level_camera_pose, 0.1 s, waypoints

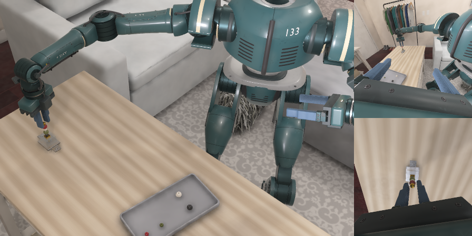R -432 1019 1022, 0 100 0, 43 0 90, 21. L 313 784 846, -87 24 43, 49 33 80, 110. Base. Camera 1119, 0 70 71, 100 0 0
R392755505500600500543500590021 L578696461413524543549533580110 B500500500

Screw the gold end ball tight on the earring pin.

R392755505500600500517500599021
